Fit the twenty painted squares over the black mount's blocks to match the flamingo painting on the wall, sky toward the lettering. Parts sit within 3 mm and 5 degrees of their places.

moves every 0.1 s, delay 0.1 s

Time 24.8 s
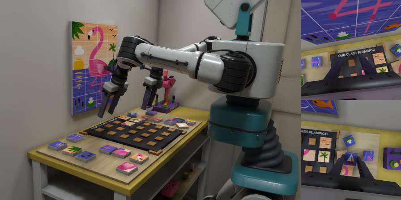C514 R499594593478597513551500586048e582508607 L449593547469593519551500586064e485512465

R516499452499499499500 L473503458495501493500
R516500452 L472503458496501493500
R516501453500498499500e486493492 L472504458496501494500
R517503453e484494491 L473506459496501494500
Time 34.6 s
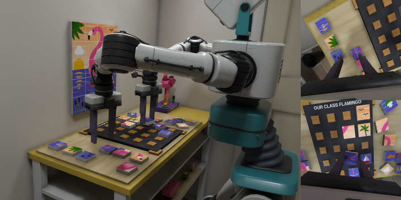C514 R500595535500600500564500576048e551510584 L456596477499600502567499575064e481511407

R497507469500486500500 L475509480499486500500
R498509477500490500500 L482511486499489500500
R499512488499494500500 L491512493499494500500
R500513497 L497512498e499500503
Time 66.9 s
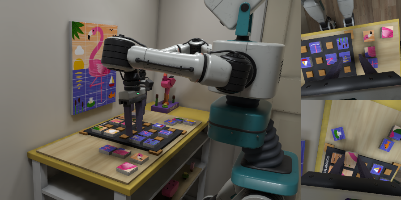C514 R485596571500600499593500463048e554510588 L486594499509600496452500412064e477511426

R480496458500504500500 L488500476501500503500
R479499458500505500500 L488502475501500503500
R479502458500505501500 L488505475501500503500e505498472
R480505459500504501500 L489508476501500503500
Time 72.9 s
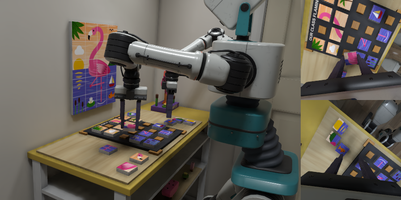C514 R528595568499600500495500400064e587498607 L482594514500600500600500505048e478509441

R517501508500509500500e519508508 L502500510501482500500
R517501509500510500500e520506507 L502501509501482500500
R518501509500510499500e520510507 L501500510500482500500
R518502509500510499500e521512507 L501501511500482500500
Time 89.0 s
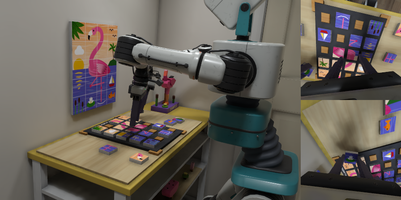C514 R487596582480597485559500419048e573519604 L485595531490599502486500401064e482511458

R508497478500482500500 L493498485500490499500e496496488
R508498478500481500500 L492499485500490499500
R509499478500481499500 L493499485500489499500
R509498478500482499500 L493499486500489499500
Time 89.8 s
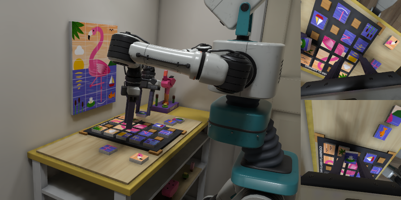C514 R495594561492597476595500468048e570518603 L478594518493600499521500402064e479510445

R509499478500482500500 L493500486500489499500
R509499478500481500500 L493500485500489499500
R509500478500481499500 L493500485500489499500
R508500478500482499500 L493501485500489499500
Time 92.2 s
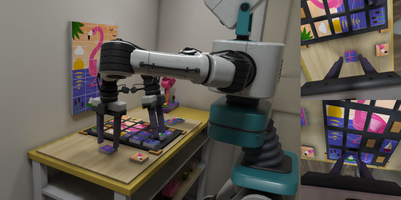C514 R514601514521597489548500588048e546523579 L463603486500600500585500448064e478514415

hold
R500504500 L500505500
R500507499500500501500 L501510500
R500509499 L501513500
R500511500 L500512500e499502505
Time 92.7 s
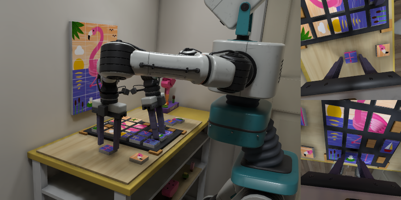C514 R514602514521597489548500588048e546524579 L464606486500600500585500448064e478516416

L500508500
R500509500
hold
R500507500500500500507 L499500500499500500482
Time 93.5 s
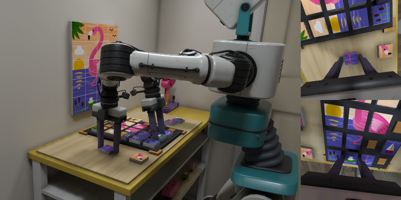C514 R514605514521597489548500588056e546526579 L464608486500600499585500448050e478516417

hold
R500497500 L500498500
R499489500 L500488500
R500480501500501500500 L501478501501499500497
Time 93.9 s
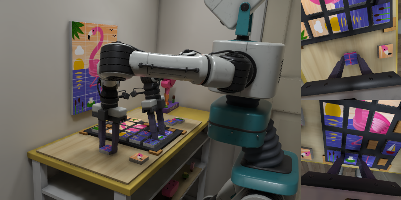C514 R514605514521597489548500588056e546525579 L464608486500600499585500448048e478516417

R503481508500505501500 L504479506500495500500
R507486516501510501509 L509485511500490499500
R509490524501514501500 L513489516500486500500
R511492528501517502500 L516491519500483500500
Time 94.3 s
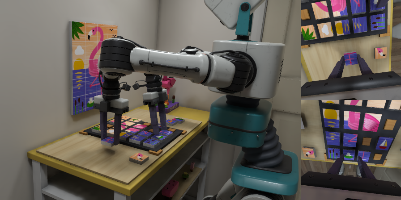C514 R516597519518598487557500582056e552520587 L466599489500600500590500457048e478512419

R512495530502519502500e527490528 L518493520500482500500e499492519
R511496530502519501500e527490524 L518495520500481500500
R512497530502519501500 L517495520500481499500
R512498531503519501500 L517496521500481499500
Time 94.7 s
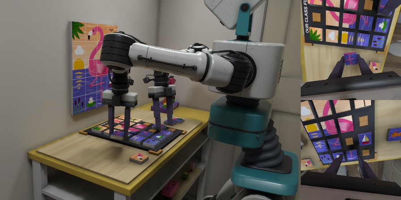C514 R520595532511598485578501562065e565517599 L474597498500600500599500484048e477510427

R512498531503519501500 L518496521500481500500
R512499530503518501500 L518497520500482500500
R512499530503518501500 L518498520500482500500
R512500530503519500500 L517498521501481500500e502496522
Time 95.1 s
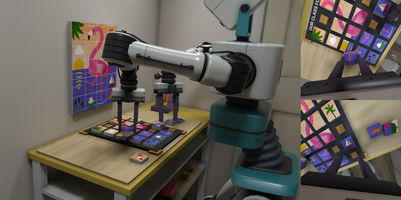C514 R526594546505599487593500537065e578515607 L482595507500600500599500513048e478509436

R511500530503519500500 L517499521501481500500e503494522
R511500530503518500500 L517499520500481500500
R512502530503518500500 L518500520500481500500
R512502530503519500500 L518499521501482500500
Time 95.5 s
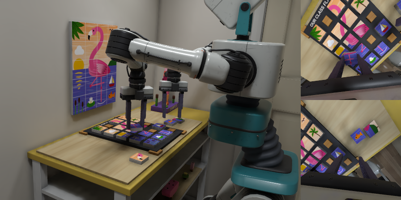C514 R531594559501600490600500509065e591515611 L489594517500600500591500541048e479507446

R512502530503519500500 L518500521501482500500
R512502531503519499500 L517501520500481500500
R512503531503519499500 L517502520500481499500
R512504530503518499500 L517503521501481500500e509499523
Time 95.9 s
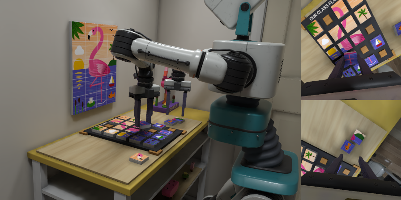C514 R536595573499600495598500480065e603516614 L497595526500600500576500565048e482507456

R512506530503518499500e520500501 L518504520501482500500e510498524
R511507530503518499500 L517505519500482500500
R509509524502515499500 L514507516500485500500
R507511518502511499500 L510510512500489500500
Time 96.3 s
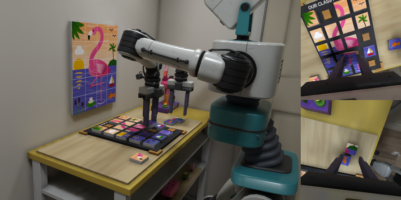C514 R540597585499600498590500456065e609516614 L504596534500600500557500582048e485507464

R503512510501506499500 L505512507501494500500
R501512503 L502512502
R500508500 L500508500
hold
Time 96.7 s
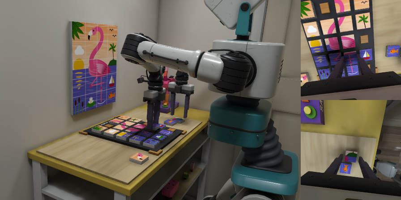C514 R542603590500600500585499447065e611518614 L507602537500600500548500588048e487510468

hold
hold
R500505499 L500503500
R500510499 L500506500499500499500
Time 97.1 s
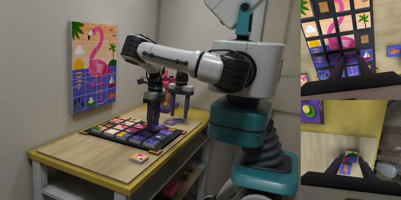C514 R542604589500600500585500447065e611519614 L507602537500600501548500588048e487511468

R500512499 L500509500
R500512500 L500510500
R500508500 L500507500
hold
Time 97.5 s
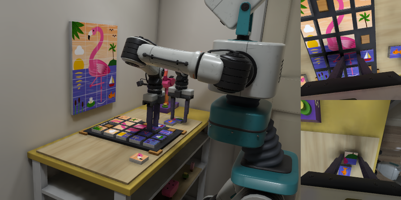C514 R543608589500600500585500447065e610520614 L507604537500600500548500588048e487512469

hold
R500500500501500500482 L501507499500500500507
hold
R500500500500500500500
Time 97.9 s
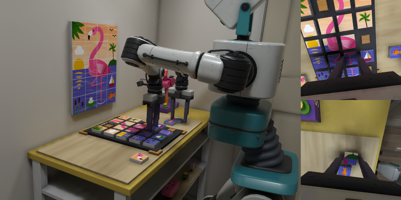C514 R543609589500600501585500447052e610520614 L507604537500600500548500588048e487512469

hold
hold
L500502501
R499498501500500500497 L499498501
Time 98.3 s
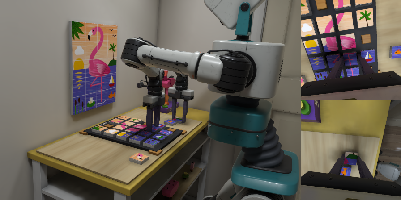C514 R543608589500600500585500447049e610520614 L507606537501600500548500588055e487513469

R499489500 L500489500
R499479499500499500500 L500480499
R496479497500495500500 L499480493
R492485494500490500500 L497486486500501501509e495486486
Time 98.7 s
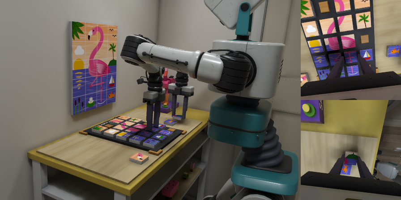C514 R542602589500600500586500449048e611519614 L507600536500600500548500588055e487511468

R487489491500486500500 L495490480e493486481
R484491489500483500500 L495492475501500501500
R482493488500481500500e478494498 L494494473501500502500
R482494488500481500500e478492497 L494496473
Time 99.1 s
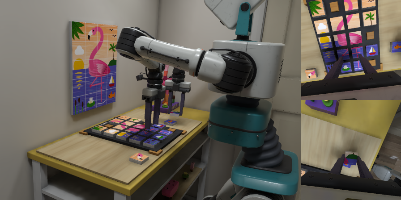C514 R535597584500600500596500473048e603516614 L504596525498600502549500587064e483504457

R483495488500481500500 L495497473500500501500
R483496488500482500500 L494497473500501501500
R483497488500482500500 L495497473500501501500
R483498488500481500500 L495498473500500501500e497493477
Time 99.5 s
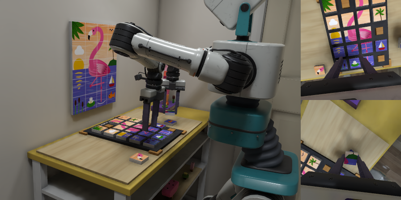C514 R527595579500600501600500501048e593514612 L502594513496600503550500587064e480502445

R483498488499481500500 L494499474500500502500
R483498488499481500500 L494500473
R483498488500481501500 L494500473501501501500
R483499488500482501500 L495500473501501501500
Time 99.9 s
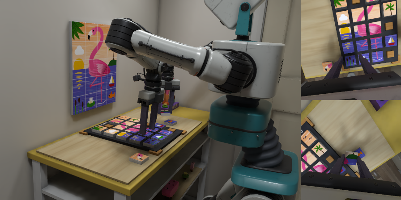C514 R520595573500600500595500531048e585514609 L500594502494600504550500587064e479500433

R483499488500482500500 L495500474500500502500
R483500488500481500500 L494501474500500502500
R483500489500481500500 L494502473e503499471
R483501489500482501500 L494502473501500501500e505499471
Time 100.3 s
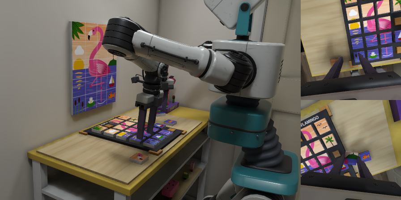C514 R512594568500600500582500557048e576514606 L497594490492600505550500586064e480500420

R483502488500482501500 L495503473501501502500
R483502488500481500500 L495504473
R482504488500481500500 L494505473500500501500
R483506488500482500500 L494506474500500501500
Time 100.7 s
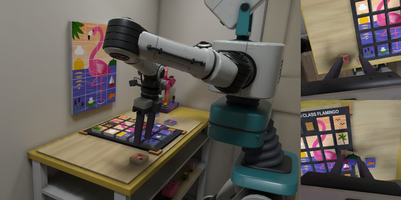C514 R506595563500600500565500576048e570515602 L495596479490599507551499586064e482501409

R486507490500485501500 L496508479500500501500
R490509493500489501500 L497511484500500501500
R495512497500494501500 L499513491e501514491
R498513499 L500512497e499514498
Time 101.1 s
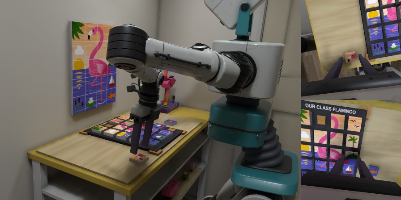C514 R500600559500600500548500588048e563518598 L494600471488599508551499586064e485507397

R500508500e498501498 L500508500e498508501
Re498498499
hold
hold
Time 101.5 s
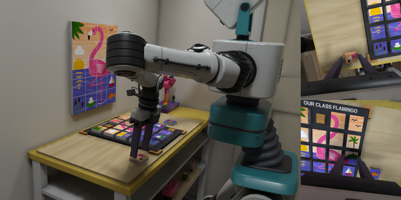C514 R500602559499600500548500588048e563518598 L494602471488599507551500586064e484509397

R500503500500500499500 L500504501500500501500
R501506500 L500509501
R501509500500500499500 L500513500
R501510500 L499512500
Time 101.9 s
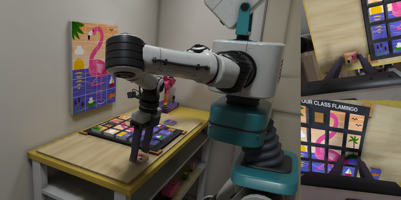C514 R500604559500600500548500588048e563519597 L494606471487599507551500586064e484511399

R501508500 L500508500
hold
hold
R501508500500500499507 L499500500500500500482
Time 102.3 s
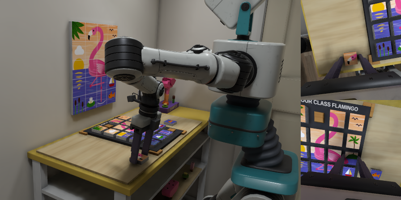C514 R500604559500600500548500588048e562520597 L494608471487599507551500586064e483512399

hold
hold
hold
hold
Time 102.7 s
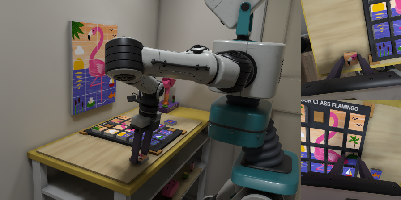C514 R500604559501600501548499588049e562520597 L493608471487599507551500586049e483512399

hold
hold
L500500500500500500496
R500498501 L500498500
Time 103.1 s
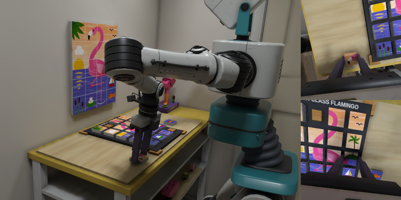C514 R500606559501600500548499588055e562520597 L493608471487599507551500586048e483512399

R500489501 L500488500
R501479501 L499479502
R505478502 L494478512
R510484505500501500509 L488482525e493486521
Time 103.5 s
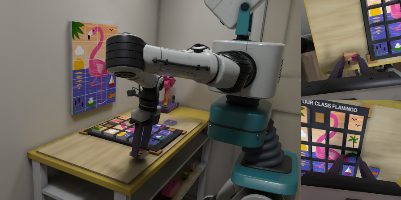C514 R501599560501600500548499588055e564517598 L492601473487599508551500586048e484509399

R514489510 L481487537e490486535
R518492511500501500500 L478489545500499500500
R519494512500501500500 L476491548501499500500
R519495512500501500500 L476494548
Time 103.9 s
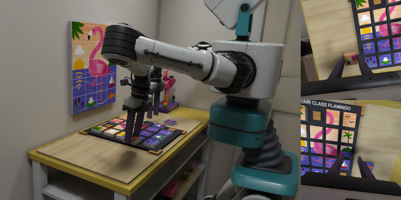C514 R508595564500600500549499587061e569515602 L484596489488599507550501586048e480505412

R519497512500501500500 L476496548
R519499512500502500500 L476497548501499501500e498501543
R519500512 L476498548e500503543
R519501512500501499500 L476499547e502507543
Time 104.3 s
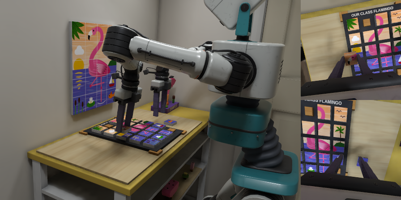C514 R517594570500600500551500586064e581514608 L473594513488599507550500587048e478506436

R519502512500501499500 L475500547501499500500e505509544
R519503511500501500500 L475502548
R519505511500501500500 L475504548
R519507511 L475506546500499502500
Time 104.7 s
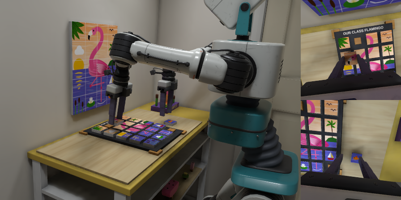C514 R526596575500600500553500585064e590515611 L462594534489599507549499587048e482511457

R516511510500501500500 L479509538
R511513507 L484512528
R506514503 L490514515
R502513501 L496514504501500501500
